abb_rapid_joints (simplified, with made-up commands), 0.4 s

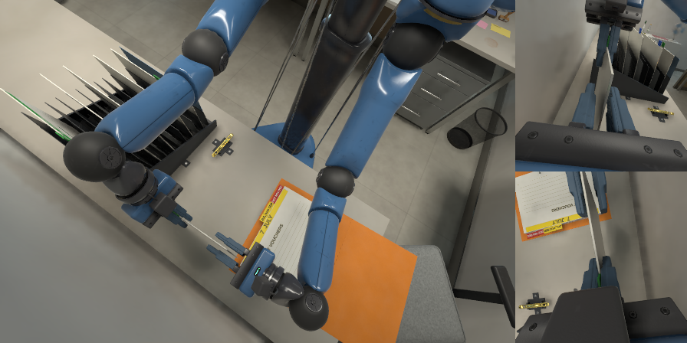R joints -20 75 31 30 -102 -74, 689 117 233, -12 48 -87, 98 20 -3, 6. L joints 21 43 67 83 -103 110, 671 209 224, 19 -96 -19, -98 -20 3, 20. Torso joints 607. Base. Camera 681 260 760, -34 -19 -92, -69 71 11
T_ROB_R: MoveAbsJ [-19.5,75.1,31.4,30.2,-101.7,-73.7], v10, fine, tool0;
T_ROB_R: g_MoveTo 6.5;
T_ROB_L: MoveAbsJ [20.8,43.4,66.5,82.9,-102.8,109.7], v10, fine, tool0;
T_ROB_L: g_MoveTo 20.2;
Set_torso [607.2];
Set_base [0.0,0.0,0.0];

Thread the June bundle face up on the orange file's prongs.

T_ROB_R: MoveAbsJ [-19.5,75.1,31.5,30.2,-101.9,-73.7], v10, fine, tool0;
T_ROB_R: g_MoveTo 0.0;
T_ROB_L: MoveAbsJ [21.4,43.5,66.3,83.2,-103.2,109.6], v20, fine, tool0;
Set_base [0.0,-0.1,0.0];
